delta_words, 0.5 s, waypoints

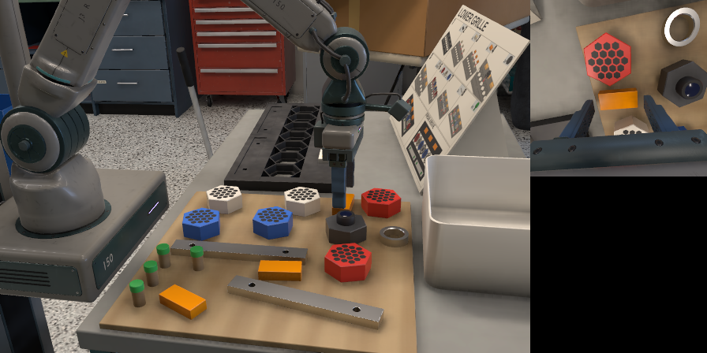R 110 403 837, 1 100 0, -30 0 -96, 70. Camera 1276, -2 41 91, 100 5 0

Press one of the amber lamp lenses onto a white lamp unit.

R down 18 tipaway 0
